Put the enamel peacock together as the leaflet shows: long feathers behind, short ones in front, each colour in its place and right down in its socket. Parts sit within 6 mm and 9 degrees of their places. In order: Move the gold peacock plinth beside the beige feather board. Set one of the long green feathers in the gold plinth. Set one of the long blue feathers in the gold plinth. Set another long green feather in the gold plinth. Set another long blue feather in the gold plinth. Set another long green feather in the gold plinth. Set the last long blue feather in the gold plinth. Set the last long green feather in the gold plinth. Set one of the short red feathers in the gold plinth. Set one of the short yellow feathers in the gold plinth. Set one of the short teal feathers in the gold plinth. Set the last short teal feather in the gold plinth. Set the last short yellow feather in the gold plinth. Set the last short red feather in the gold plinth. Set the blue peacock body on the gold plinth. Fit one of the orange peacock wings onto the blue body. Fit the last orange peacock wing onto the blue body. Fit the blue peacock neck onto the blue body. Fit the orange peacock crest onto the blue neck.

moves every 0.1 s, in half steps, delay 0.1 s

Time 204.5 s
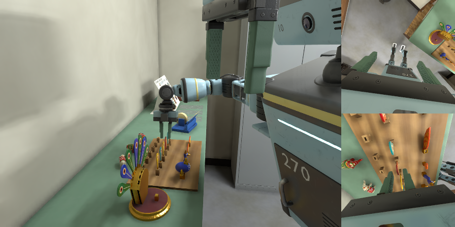C516 R493606505498599486599500486026e572544512 L520512329500600500480500598110e554492269

R500528500
R500514500
hold
hold
R500500500500500500474
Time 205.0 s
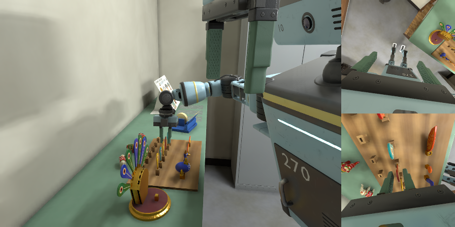C516 R493612505498599486599500486026e571544512 L520512329500600500480500598110e554492269

hold
hold
hold
hold
hold
R500478500
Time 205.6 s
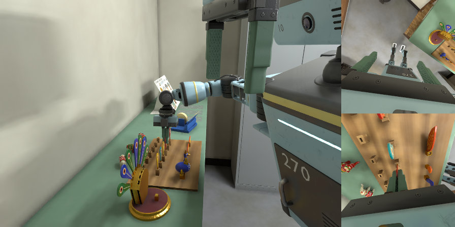C516 R493612505498599486599500486003e571544512 L520512329500600500480500598110e554492269

R502452498
R504428490502500500500
R507418476504500498500
R516440447510500496500
R523470419516500495500
